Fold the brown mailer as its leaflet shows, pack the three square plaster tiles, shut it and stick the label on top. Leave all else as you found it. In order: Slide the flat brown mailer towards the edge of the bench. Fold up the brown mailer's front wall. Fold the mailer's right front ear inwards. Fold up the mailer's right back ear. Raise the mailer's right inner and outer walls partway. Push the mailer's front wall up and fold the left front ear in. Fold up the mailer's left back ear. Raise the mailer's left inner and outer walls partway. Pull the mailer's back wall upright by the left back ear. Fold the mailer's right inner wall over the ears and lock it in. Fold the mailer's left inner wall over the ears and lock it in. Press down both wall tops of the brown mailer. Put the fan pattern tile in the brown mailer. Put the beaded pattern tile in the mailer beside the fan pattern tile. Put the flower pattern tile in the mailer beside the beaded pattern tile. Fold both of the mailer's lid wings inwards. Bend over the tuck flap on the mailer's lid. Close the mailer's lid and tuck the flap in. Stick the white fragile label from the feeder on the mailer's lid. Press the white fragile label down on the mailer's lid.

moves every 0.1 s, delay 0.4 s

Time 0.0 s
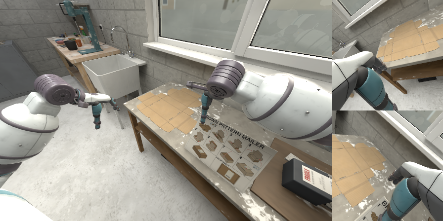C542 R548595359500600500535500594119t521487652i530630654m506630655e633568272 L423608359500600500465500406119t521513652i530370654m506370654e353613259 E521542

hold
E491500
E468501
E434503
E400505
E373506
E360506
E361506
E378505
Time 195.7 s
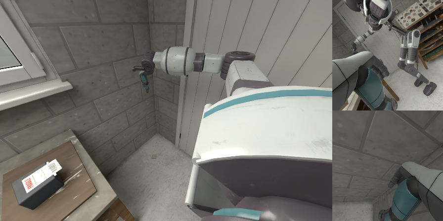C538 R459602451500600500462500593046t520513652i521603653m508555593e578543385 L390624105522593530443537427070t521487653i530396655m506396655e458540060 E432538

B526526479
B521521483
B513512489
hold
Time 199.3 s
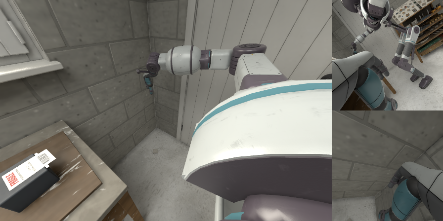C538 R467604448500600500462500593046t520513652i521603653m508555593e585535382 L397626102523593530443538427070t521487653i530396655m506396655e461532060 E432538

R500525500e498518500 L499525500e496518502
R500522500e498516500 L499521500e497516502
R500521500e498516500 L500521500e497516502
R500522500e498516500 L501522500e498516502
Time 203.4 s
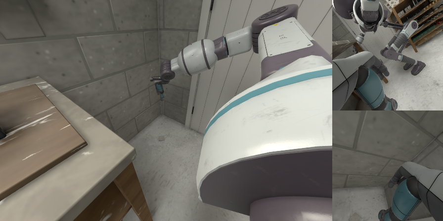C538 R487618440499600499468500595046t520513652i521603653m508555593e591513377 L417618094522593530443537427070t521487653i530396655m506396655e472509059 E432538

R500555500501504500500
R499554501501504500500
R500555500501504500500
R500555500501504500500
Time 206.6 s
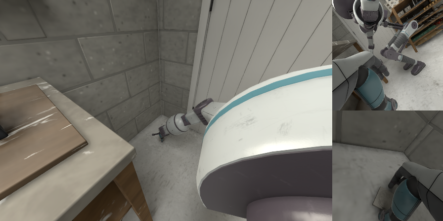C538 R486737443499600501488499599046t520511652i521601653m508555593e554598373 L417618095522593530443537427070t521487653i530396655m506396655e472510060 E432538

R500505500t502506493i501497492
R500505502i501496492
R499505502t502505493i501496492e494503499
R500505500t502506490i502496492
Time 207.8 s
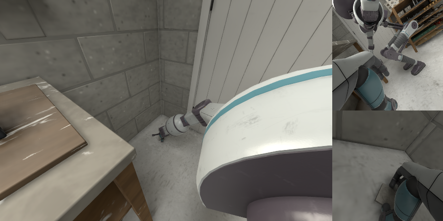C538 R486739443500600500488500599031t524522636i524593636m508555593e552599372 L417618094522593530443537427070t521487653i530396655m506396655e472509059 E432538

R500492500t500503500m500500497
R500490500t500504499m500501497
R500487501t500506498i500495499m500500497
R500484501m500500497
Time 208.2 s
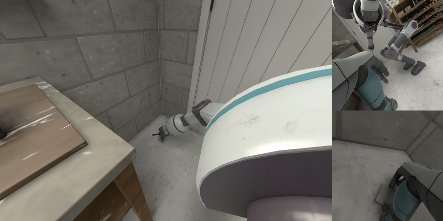C538 R487739443500600500488500599031t524522637i525592636m509554588e553598372 L417618094522593530443537427070t521487653i530396655m506396655e472509059 E432538

R500480500t501507497i501494498m500500497
R500478500i501493498m500501497
R500484500m500501497
R500493500
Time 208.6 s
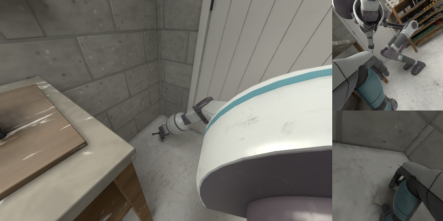C538 R487734443500600500488500599031t523522637i524592636m508554584e556594374 L417618094522593530443537427070t521487653i530396655m506396655e472509059 E432538

hold
hold
Rt500508498m500500499
hold
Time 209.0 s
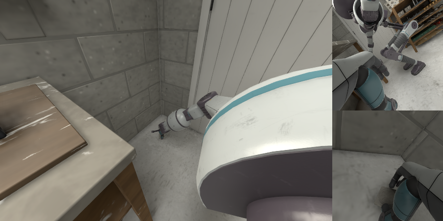C538 R487727443500600500488500599031t524522636i524592636m509555581e559589376 L417618094522593530443537427070t521487653i530396655m506396655e472509059 E432538

R499501501
hold
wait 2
R500488500
R500475500
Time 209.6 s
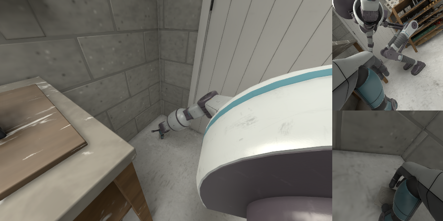C538 R487727443500600500488500599031t524522636i524592636m509555579e559590376 L417618094522593530443537427070t521487653i530396655m506396655e472509059 E432538

R501462501500499500500e513469512
R500458499500498500500e515463512
R500453499500497500500
R500452498499497500500
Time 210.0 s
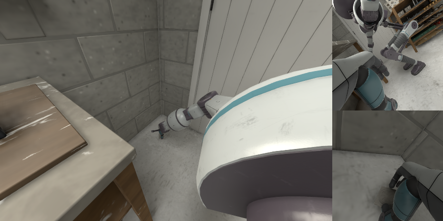C538 R486724443500600500488500599031t524522636i524592636m509555579e561586377 L417618094522593530443537427070t521487653i530396655m506396655e472509059 E432538

R501450499499497500500
R500450499499497500500
R500450500499497500500
R500451500499497500500
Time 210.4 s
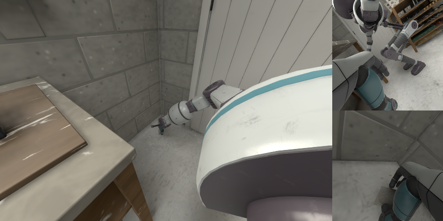C538 R486707442499600501485499599031t524522636i524592636m509555579e568571382 L417618094522593530443537427070t521487653i530396655m506396655e472509059 E432538

R501451499499497499500
R500450499499496499500
R499450499499496500500
R500450499499497500500
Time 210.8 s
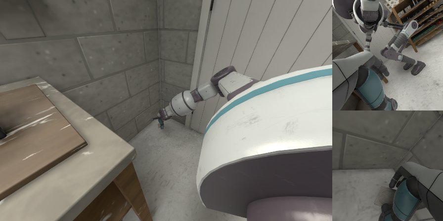C538 R486686442499600501481499598031t524522636i524592636m509555579e575555384 L417618094522593530443537427070t521487653i530396655m506396655e472509059 E432538

R500451499499497500500
R500450500499497500500
R500450499499497500500e515468493
R499450499500497500500e515470492
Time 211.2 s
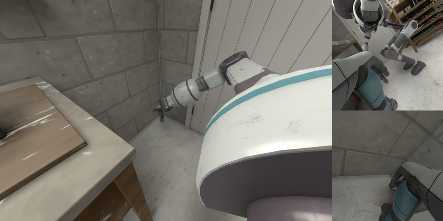C538 R487666441500600501476499597031t524522636i524592636m509555579e580539384 L417618094522593530443537427070t521487653i530396655m506396655e472509059 E432538

R500450500500497500500e513473492
R500451500499497500500
R500451499499497500500
R500451499499497500500
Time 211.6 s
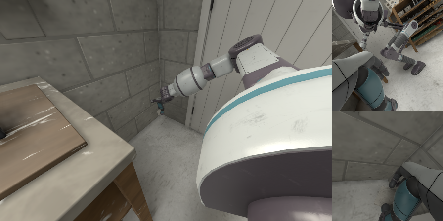C538 R487645441500600500472500596031t524522636i524592636m509555579e586526381 L417618094522593530443537427070t521487653i530396655m506396655e472509059 E432538

R500451499499497500500
R500451500500497500500
R500456499500497500500
R500461499499497500500e509485491
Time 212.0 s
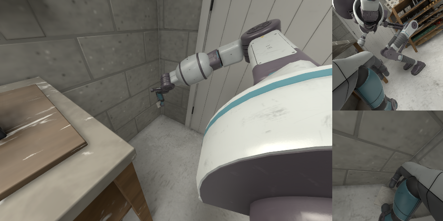C538 R487625441500600500468499595031t524522636i524592636m509555579e591514377 L417618094522593530443537427070t521487653i530396655m506396655e472509059 E432538

R499466500499498500500
R500471501
R500483500500499500500
R500493500t500507499i501492497
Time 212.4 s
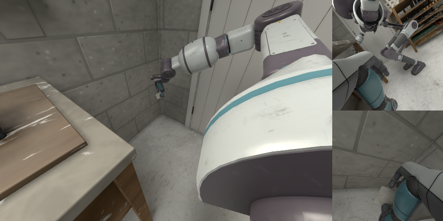C538 R487606440500600500464499593031t524522636i524592636m509555579e595505373 L417618094522593530443537427070t521487653i530396655m506396655e472509059 E432538

hold
hold
hold
R500499500 L500499500
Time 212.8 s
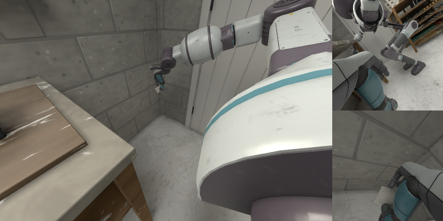C538 R487596440500600500462500592031t524522636i524592636m509555579e597502371 L417618094522593530443537427070t521487653i530396655m506396655e472509059 E432538

R500496500e499494500 L500496500e500496500
R501492500e498488499 L500492500e501493500
R501488500e499485499 L500488500e502490499
R500485500e499485499 L501485500e503489499
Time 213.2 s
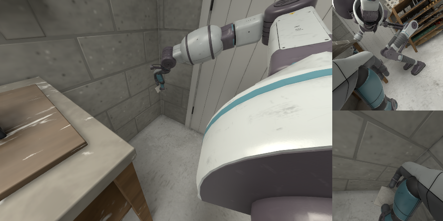C538 R487596440500600500462500592032t524521637i525591635m509555579e597502371 L417618094522593530443537427070t521487653i530396655m506396655e472509059 E432538

R500481500e500483499 L500481500e504486499
R500477500e501481498 L500478500e504484499
R500474500e502480498 L500476500e505482498
R500476500e502481499 L501477500e505483498
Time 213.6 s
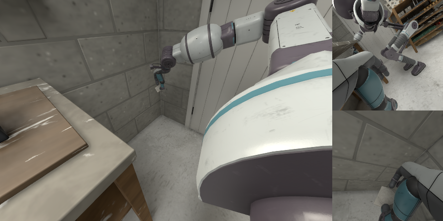C538 R486595440500600500462500592032t524521637i525591635m509555579e596500371 L417617095522593530443537427070t521487653i530396655m506396655e472508059 E432538

R500479500e502483500 L500479500e504484497
R500480500e503484501 L500480500e503485497
R500478500e504483501 L500478500e503483497
R500477500e503482501 L500478500e503482497
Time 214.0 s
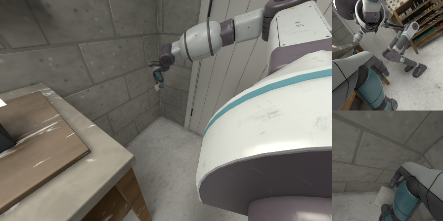C538 R485592441500600500462500592032t524521637i525591635m509555579e595498371 L415614095522593530443537427070t521487653i530396655m506396655e473508059 E432538

R500477500500500501500e503482501 L500478499500500501500e503482497
R500477500e504482501 L500478500e504483497
R500476500e504483501 L500477500e503482497
R500478500e503484502 L500479500e502483497
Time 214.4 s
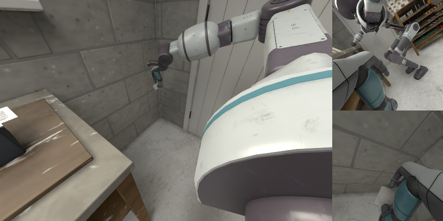C538 R482592442500600500462500592032t524521637i525591635m509555579e593500373 L412614096522593530443537427070t521487653i530396655m506396655e471510059 E432538

R500478500e503484502 L500479500e502483497
R500477500e503483501 L500477500e503482497
R500477500e503483501 L500477500e503482498
R500481500e502486502 L500480500e502484498
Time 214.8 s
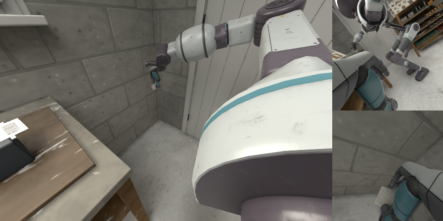C538 R479593443499600500462500593032t524521637i525591635m509555579e591504374 L409615098521593530442537427070t521487653i530396655m506396655e469513059 E432538

R500481500e502486502 L499481500e501485498
R500480500e503486502 L499481500e501484498
R500477500e503484502 L500478500e502482498
R499476500e502484501 L500476500e503481498
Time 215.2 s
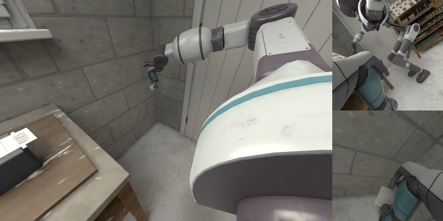C538 R475594445499600500462500592032t524521637i525591635m509555579e589508376 L406617099521593530442537427070t521487653i530396655m506396655e467517059 E432538

R500479500e502485501 L500479500e502483498
R500480500e502486501 L500480500e502483498
R499478500e502485501 L500479500e502482498
R500479500e502486501 L500479500e502483498
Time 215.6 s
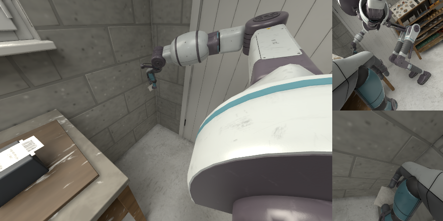C538 R472596446499600500462500592032t524521637i525591635m509555579e587513378 L402619100521593530442537427070t521487653i530396655m506396655e465520059 E432538

R500479500e502485501 L500479500e502483498
R500478500e502484501 L500477500e502481499
R500479500e501485501 L500479500e501481499
R500479500e501485501 L500479500e501482499
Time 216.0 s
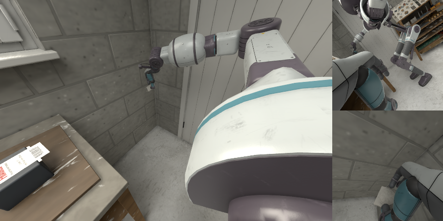C538 R469597447499600500462500593032t524521637i525591635m509555579e585517380 L399620101521593530442537427070t521487653i530396655m506396655e463523060 E432538

R500477500e501484501 L500477500e502482499
R500477500e501484500 L500477500e502481499
R500481500e501487501 L500481500e501484499
R499481500e501487501 L500481500e500484499
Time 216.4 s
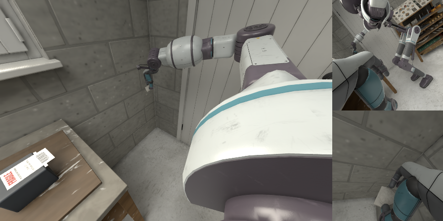C538 R466599448499600500462500593032t524521637i525591635m509555579e583520381 L397621102521593530442537427070t521487653i530396655m506396655e461526060 E432538

R499477500e501484501 L499477500e501481499
R500476500e501482500 L500476500e501480499
R500478500e501483500 L500478500e501481499
R500478500e500484500 L500479500e500481499
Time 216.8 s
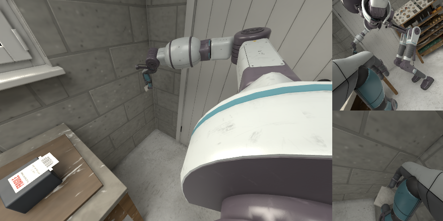C538 R464599449499600500462500592032t524521637i525591635m509555579e581523382 L394621103521593530442537427070t521487653i530396655m506396655e459527061 E432538

R500479500e500484500 L500479500e500481499
R500480500e500485500 L500479500e501482499
R500481500e500486501 L500481500e500484499
R500484500500500499500e500486501 L500484500500500499500e499485500
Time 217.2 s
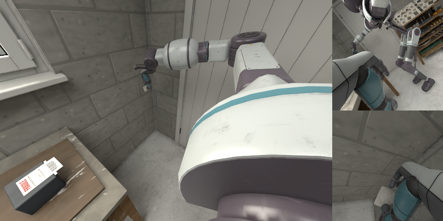C538 R462599450499600500462500593032t524521637i525591635m509555579e580526383 L392622104521593530442537427070t521487653i530396655m506396655e458529061 E432538

R500488500e500488501 L500488500e498487501
R500493500e500493500 L500493500e499491500
Re500497500 L501496500
R500497500
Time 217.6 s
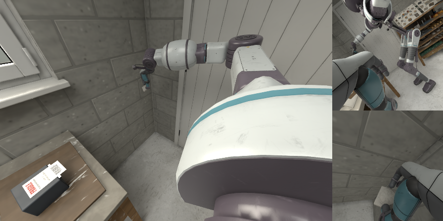C538 R460600451499600500462500593032t524521637i525591635m509555579e578528384 L390622105521593530442537427070t521487653i530396655m506396655e456530062 E432538

hold
hold
hold
hold
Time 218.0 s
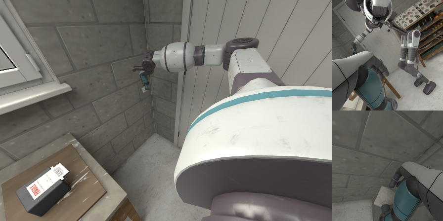C538 R459602451500600500462500593032t524521637i525591635m509555579e577531385 L390624105522593530443537427070t521487653i530396655m506396655e455532062 E432538

L500500500
Re502506500
hold
Re502508500
hold
Re502508500
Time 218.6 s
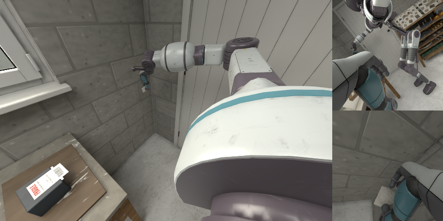C538 R459602451500600500462500593032t524521637i525591635m509555579e577531385 L390624105522593530443537427070t521487653i530396655m506396655e455532062 E432538

hold
hold
Re500507501
hold
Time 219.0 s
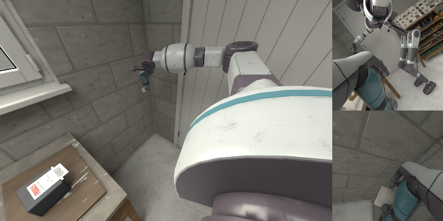C538 R459602451499600500462500593032t524521637i525591635m509555579e577534385 L390624105522593530443537427070t521487653i530396655m506396655e455532062 E432538

hold
Re500504501
hold
hold
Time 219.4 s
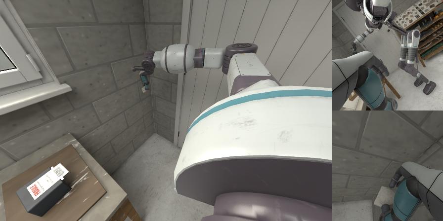C538 R459602451500600500462500592032t524521637i525591635m509555579e577537385 L390624105522593530443537427070t521487653i530396655m506396655e455532062 E432538

Re500504500 Le499500500
hold
hold
Re500504500 Le500500499
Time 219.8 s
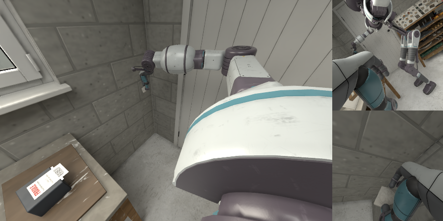C538 R459602451500600500462500593032t524521637i525591635m509555579e578538385 L390624105522593530443537427070t521487653i530396655m506396655e455532062 E432538

L500500500
hold
hold
Re500505500 Le500500499
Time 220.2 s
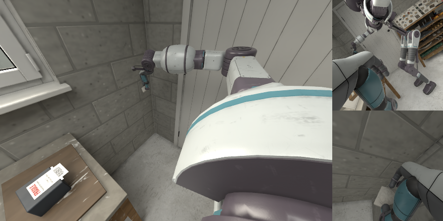C538 R459601451500600500462500593032t524521637i525591635m509555579e578539385 L390623105522593530443537427070t521487653i530396655m506396655e455532062 E432538

hold
hold
hold
hold
